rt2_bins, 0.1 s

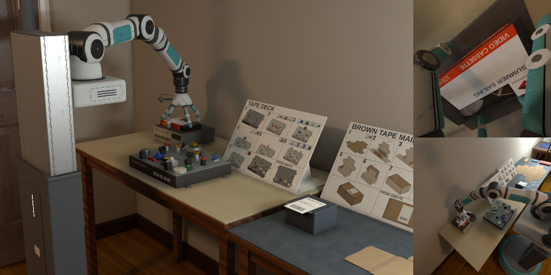R 690 295 893, 0 0 -100, 100 5 0, 140, tips 0 -78 147, 110 -36 131, 46 63 147, -46 63 146, -110 -35 132. Base. Camera -733 -1685 1484, 60 75 -26, 78 -62 0

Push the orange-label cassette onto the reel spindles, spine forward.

0 128 128 128 128 128 128 44 128 128 128 128 128 128 128 128 128 128 127 128 128 128 128 128 128 128
